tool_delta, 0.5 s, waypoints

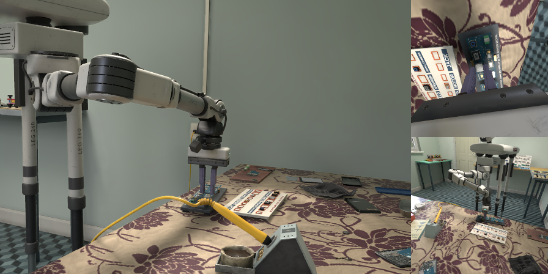R 16 281 1089, -1 100 0, -97 -1 23, 18. Base. Camera 332, 0 12 99, 100 -4 0

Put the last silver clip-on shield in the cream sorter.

R500500511500500500500 B500500500
